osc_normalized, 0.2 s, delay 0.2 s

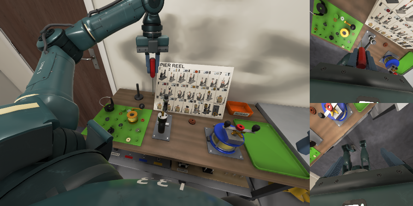R 317 -154 317, 0 0 -100, 0 -100 0, 110. L 435 317 302, 0 0 -100, 66 -75 0, 23. Base. Head 37 40. Camera 97 51 483, 61 46 -64, 60 -80 0

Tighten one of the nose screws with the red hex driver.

[0.000, 0.000, 0.000, 0.000, 0.000, 0.000, -1.00, -0.097, -0.211, 0.028, -0.005, 0.006, 0.495, 0.99, 0.000, 0.000, 0.000, 0.000, 0.000]
